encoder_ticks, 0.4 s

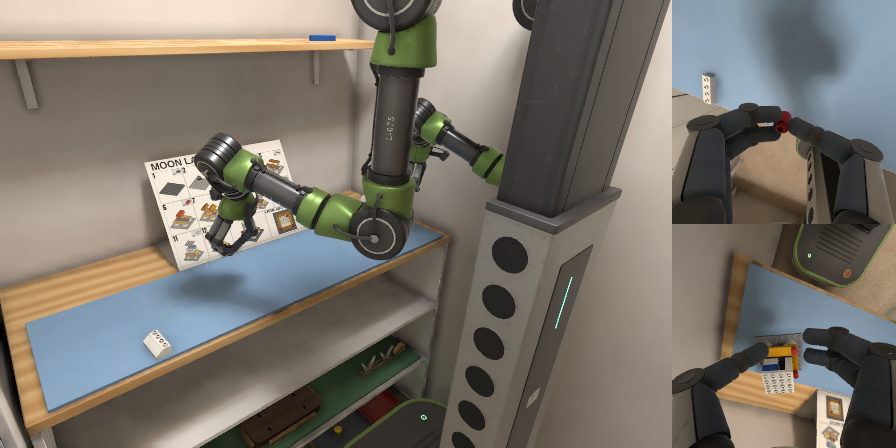R joints -16 -17 130 -40 -101 -112, 360 -215 172, 1 0 -100, -44 90 0, 33, tips 0 -24 129, 12 26 131, -12 27 130. L joints 31 -7 117 31 -111 80, 395 371 140, 7 23 -97, 21 -96 -21, 5, tips 0 12 129, 12 -10 129, -12 -10 130. Torso joints 725. Base. Camera -396 727 626, 69 -58 -44, -63 -77 3
1871,1855,3526,1591,901,769,33,0,-24,129,12,26,131,-12,27,130,2396,1973,3374,2397,785,2954,5,0,12,129,12,-10,129,-12,-10,130,725,0,0,2048

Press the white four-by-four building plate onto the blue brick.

1877,1715,3618,1593,922,815,30,0,-25,129,12,23,130,-12,23,130,2106,1959,3383,2399,792,2955,0,0,9,127,12,-6,126,-12,-5,127,725,0,0,2048
